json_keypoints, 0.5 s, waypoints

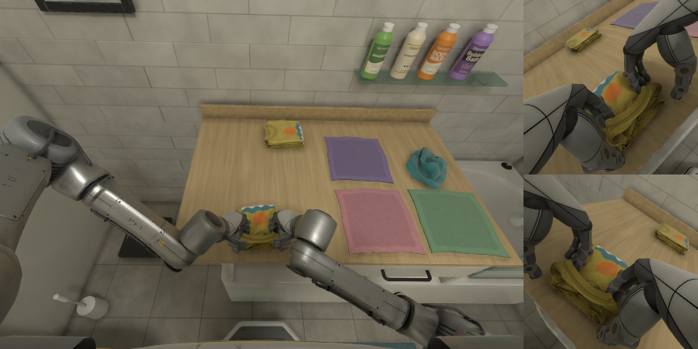R 422 -32 906, -17 13 -98, 96 26 -14, 48, tips 13 19 134, 25 83 135, 7 83 135, -11 83 132. L 415 82 906, -18 -13 -97, -95 27 14, 48, tips 13 -19 134, 25 -83 135, 7 -84 135, -11 -83 131. Base. Head 0 52. Camera 130 33 1611, 61 -2 -79, 0 -100 2
{"right": {"points": [442.8, -47.2, 1023.0, 389.3, -40.7, 910.6, 454.6, -23.3, 901.2], "thumb": [13.4, 18.9, 134.1], "index": [25.0, 83.5, 135.2], "middle": [6.8, 83.3, 135.2], "ring": [-11.3, 83.1, 131.6]}, "left": {"points": [436.1, 98.0, 1023.4, 382.1, 91.2, 911.2, 447.1, 73.0, 901.7], "thumb": [13.4, -19.1, 134.2], "index": [24.7, -83.3, 135.3], "middle": [6.7, -83.7, 135.1], "ring": [-11.3, -83.3, 131.1]}, "base": [0.0, 0.0, 0.000], "head": [-0.001, 0.908]}

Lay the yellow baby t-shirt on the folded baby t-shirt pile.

{"right": {"points": [419.0, -46.7, 1019.9, 365.0, -38.4, 908.9, 422.4, -22.9, 898.5], "thumb": [13.9, 25.1, 134.1], "index": [24.9, 79.9, 135.2], "middle": [6.8, 79.9, 135.2], "ring": [-11.2, 78.1, 131.6]}, "left": {"points": [411.6, 96.4, 1020.0, 355.6, 88.8, 909.5, 415.4, 72.0, 898.4], "thumb": [14.0, -21.8, 133.9], "index": [24.7, -79.3, 135.3], "middle": [6.7, -81.3, 135.1], "ring": [-11.3, -81.2, 131.1]}}
